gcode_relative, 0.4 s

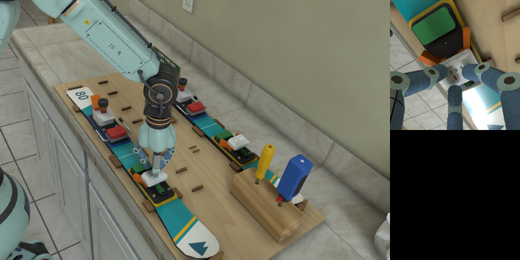R 351 -224 94, 0 0 -100, 52 -86 0, 21, tips 0 -19 146, 16 9 147, -16 9 147. Base. Camera -25 -763 750, 53 58 -62, 80 -59 13

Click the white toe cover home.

G91 G1 X0.0 Y0.0 Z0.0 A0.0 B0.0 C0.0 S8.4
M100 (thumb) 0.0 2.0 2.4
M100 (index) 1.2 0.6 3.4
M100 (middle) -1.6 0.5 3.4
